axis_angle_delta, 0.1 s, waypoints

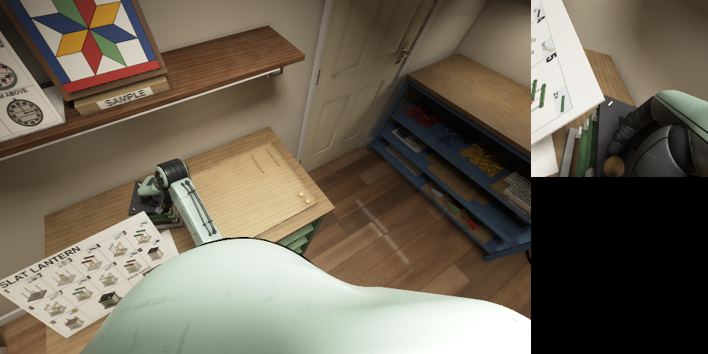R 577 220 189, 1 -1 -100, 59 81 0, 23, tips 17 35 148, 31 77 150, 8 76 149, -13 51 69. Base. Camera 97 -23 936, 52 -18 -83, -33 -95 0

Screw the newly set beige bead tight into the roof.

position: 0.1 -0.1 0.0; rotation: 0.01 0.02 1.00 28.9; gripper: 2.4; thumb: 0.2 -0.1 0.0; index: 0.0 0.1 0.0; middle: 0.0 0.2 0.1; ring: 0.0 -0.2 0.9
base: 0.0 0.0 -0.1
